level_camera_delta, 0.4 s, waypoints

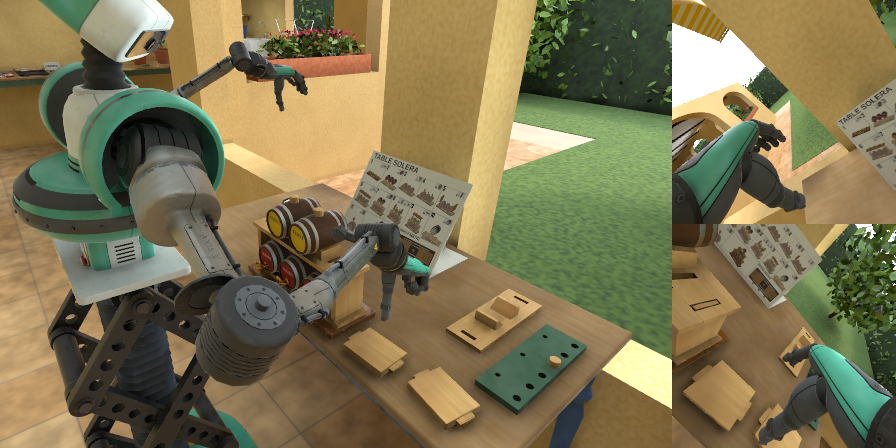R 145 546 745, 7 100 -5, 62 0 78, 96, tips 15 -12 123, 24 104 125, 7 105 126, -10 40 66, -22 39 60. L -130 252 1391, 24 90 36, -68 43 -60, 81, tips 15 1 125, 21 -95 126, 4 -95 126, -13 -95 122, -27 -95 107. Base. Camera 712, 1 44 90, 100 -2 0

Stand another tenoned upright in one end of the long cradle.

R581608398497542495500t500500500i500502500m500499500r500500500l501500500 L500500500500500500499t500500500r500500500l500500500 B500500500
